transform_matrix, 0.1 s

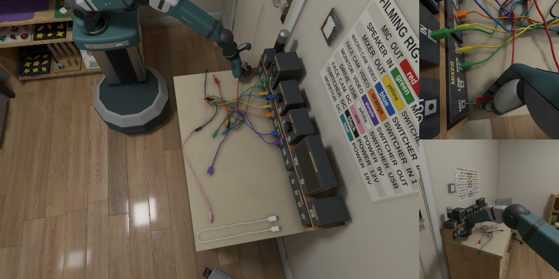R 373 714 36, -24 78 -58, 66 -31 -68, 2, tips 12 34 125, 16 57 126, 6 45 62. Base. Camera 1084 373 996, -37 9 -92, 15 99 4
matrix: 0.709 0.663 -0.240 0.373 0.550 -0.308 0.776 0.714 0.441 -0.682 -0.583 0.036; gripper: 0.002; thumb: 0.012 0.034 0.125; index: 0.016 0.057 0.126; middle: 0.006 0.045 0.062
base: 0.000 0.000 0.000

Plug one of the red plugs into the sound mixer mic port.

matrix: 0.708 0.665 -0.240 0.373 0.551 -0.306 0.777 0.720 0.443 -0.681 -0.583 0.036; gripper: 0.000; thumb: 0.017 0.049 0.121; index: 0.018 0.042 0.121
